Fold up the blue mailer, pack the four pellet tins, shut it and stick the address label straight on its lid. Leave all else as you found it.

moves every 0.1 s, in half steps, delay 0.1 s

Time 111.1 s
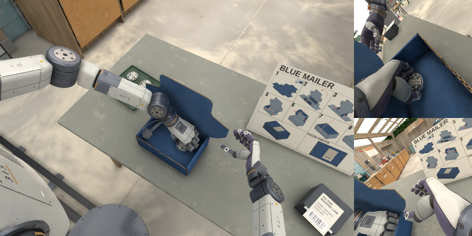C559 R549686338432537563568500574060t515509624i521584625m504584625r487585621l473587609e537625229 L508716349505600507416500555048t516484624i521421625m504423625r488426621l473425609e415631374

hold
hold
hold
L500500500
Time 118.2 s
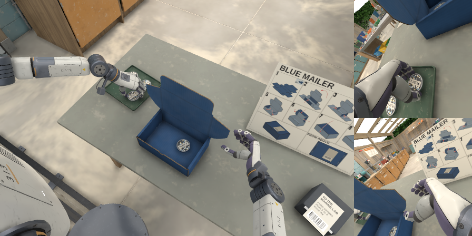C559 R549686338432537563568500574060t515509624i521584625m504584625r487585621l473587609e537625229 L451715410500600509400500500051t515486625i521418626m504422625r488423622l473423609e357637377

Li500501500m500499500
Lt500493499i500503499m500502499r500503500l500501500
Lt501484498i500508499m500506499r500501500l499500500
Lt501479497i500511499m500507499r500502500l500501500
Lt501482497i500512499m500507499
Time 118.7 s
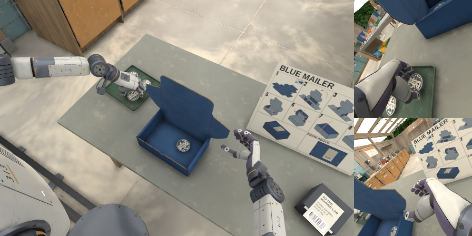C559 R549686338432537563568500574060t515509624i521584625m504584625r487585621l473587609e537625229 L451715410500600509400500500049t515485624i521420625m504422625r488426622l472424609e357637377

Lt501481497i500514499m500510499r500503500l500503500
Lm500510498
Li500514498
L497506500
hold
L497504500
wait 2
L498486497
L498458497
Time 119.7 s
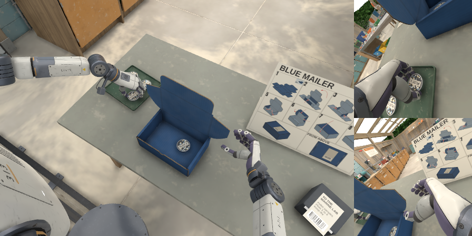C559 R549686338432537563568500574060t515509624i521584625m504584625r487585621l473587609e537625229 L451715410500600509400500500048t515485625i521421625m504423625r488429622l472427609e357637377

L505434481500506500500
L513428452500512500500
L521436420500520500500
L526444401500526500500
